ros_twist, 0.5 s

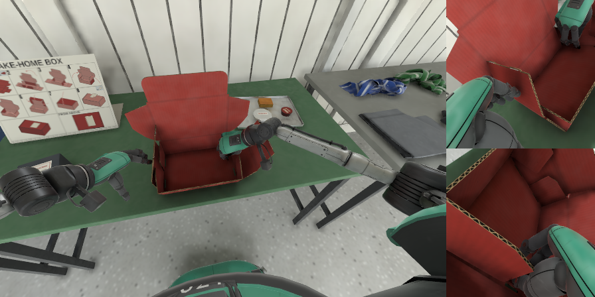R 505 -121 34, 37 -2 -93, 10 100 2, 0, tips 11 39 124, 26 52 124, 2 50 123, -10 44 55, -22 42 51. L 404 168 122, 12 -19 -97, -85 49 -20, 96, tips 15 10 124, 20 -103 125, 4 -105 125, -13 -105 122, -27 -100 104. Base. Head -11 46. Camera 109 -16 560, 63 -14 -77, -20 -98 2

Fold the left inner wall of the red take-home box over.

right_twist: {linear: {x: -0.001, y: 0.000, z: -0.008}, angular: {x: 0.00, y: 0.00, z: 0.00}}
right_gripper: {position: 0.000}
right_thumb: {thumb_x: 0.010, thumb_y: 0.001, thumb_z: -0.001}
right_index: {index_x: 0.003, index_y: 0.006, index_z: 0.003}
right_middle: {middle_x: -0.001, middle_y: -0.001, middle_z: -0.003}
right_ring: {ring_x: 0.000, ring_y: 0.000, ring_z: 0.000}
right_little: {little_x: 0.000, little_y: 0.000, little_z: 0.000}
left_twist: {linear: {x: -0.010, y: -0.099, z: -0.014}, angular: {x: 0.05, y: -0.30, z: 0.72}}
left_gripper: {position: 0.096}
left_thumb: {thumb_x: 0.000, thumb_y: 0.000, thumb_z: 0.000}
left_index: {index_x: 0.001, index_y: -0.002, index_z: -0.001}
left_middle: {middle_x: 0.000, middle_y: 0.000, middle_z: 0.000}
left_ring: {ring_x: 0.000, ring_y: 0.000, ring_z: 0.000}
left_little: {little_x: 0.000, little_y: 0.000, little_z: 0.000}
cmd_vel: {linear: {x: 0.000, y: 0.000}, angular: {z: 0.000}}
head: {pan: 0.00, tilt: 0.00}
